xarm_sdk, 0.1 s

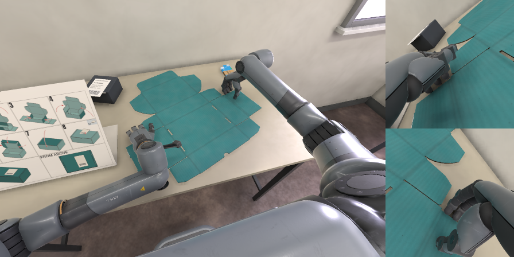R 656 -371 819, -12 -4 -99, 94 33 -12, 40, tips 17 19 123, 26 75 125, 6 75 125, -15 76 121. L 507 59 792, 26 9 -96, -91 -31 -27, 0, tips 66 -95 79, 27 -81 105, 6 -86 110, -16 -79 106. Base. Head -17 53. Camera 120 -21 1364, 57 -17 -80, -28 -96 0
right.set_servo_cartesian([656.0, -371.5, 819.5, -173.0, -0.1, 109.5])
right.set_gripper_position(353)
right.move_thumb(16.9, 18.9, 123.3)
right.move_index(26.1, 75.3, 124.5)
right.move_middle(5.6, 75.2, 124.6)
right.move_ring(-15.2, 75.7, 121.2)
left.set_servo_cartesian([506.7, 58.6, 791.6, -164.2, 0.0, -71.3])
left.set_gripper_position(0)
left.move_thumb(66.4, -95.2, 79.3)
left.move_index(27.2, -81.1, 104.9)
left.move_middle(5.6, -85.7, 110.4)
left.move_ring(-15.8, -78.8, 105.9)
base.move(0.0, 0.0, 0.0)
head.move(-16.6, 53.4)

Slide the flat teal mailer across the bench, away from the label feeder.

right.set_servo_cartesian([630.1, -383.7, 816.3, -172.6, 0.0, 107.3])
right.move_thumb(17.0, 18.7, 123.3)
right.move_index(26.0, 75.3, 124.6)
right.move_middle(5.6, 76.0, 124.9)
right.move_ring(-15.4, 75.5, 121.2)
left.set_servo_cartesian([496.9, 51.9, 790.4, -164.6, 0.2, -73.6])
left.move_thumb(66.7, -95.6, 78.6)
left.move_index(27.5, -81.0, 105.0)
left.move_middle(5.6, -84.2, 111.0)
left.move_ring(-15.8, -78.6, 105.9)
